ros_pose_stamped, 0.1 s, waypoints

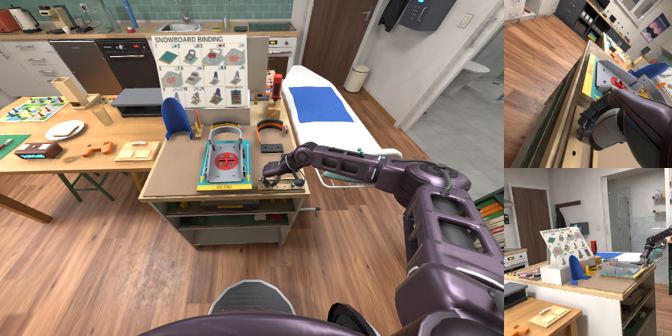R 493 -68 37, 0 0 -100, 24 97 0, 4, tips 13 29 104, 20 47 105, 6 45 106, -8 34 52, -18 33 47. Base. Head 0 50. Camera 128 -2 572, 64 0 -77, 0 -100 0
pose: {position: {x: 0.4926, y: -0.0682, z: 0.0367}, orientation: {x: -0.122, y: -0.993, z: 0.002, w: 0.000}}
gripper: {position: 0.0041}
thumb: {thumb_x: 0.0128, thumb_y: 0.0294, thumb_z: 0.1041}
index: {index_x: 0.0205, index_y: 0.0471, index_z: 0.1055}
middle: {middle_x: 0.0058, middle_y: 0.0450, middle_z: 0.1057}
ring: {ring_x: -0.0078, ring_y: 0.0336, ring_z: 0.0523}
little: {little_x: -0.0182, little_y: 0.0330, little_z: 0.0471}
base: {forward: 0.0000, left: 0.0000, turn_left: 0.000}
head: {pan: 0.004, tilt: 0.878}

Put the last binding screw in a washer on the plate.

pose: {position: {x: 0.4926, y: -0.0682, z: 0.0421}, orientation: {x: -0.121, y: -0.993, z: 0.001, w: -0.002}}
gripper: {position: 0.0000}
thumb: {thumb_x: 0.0133, thumb_y: 0.0330, thumb_z: 0.1034}
index: {index_x: 0.0198, index_y: 0.0445, index_z: 0.1046}
middle: {middle_x: 0.0057, middle_y: 0.0438, middle_z: 0.1051}
ring: {ring_x: -0.0079, ring_y: 0.0336, ring_z: 0.0522}
little: {little_x: -0.0180, little_y: 0.0328, little_z: 0.0475}
base: {forward: -0.0008, left: 0.0003, turn_left: -0.001}
head: {pan: -0.008, tilt: 0.878}
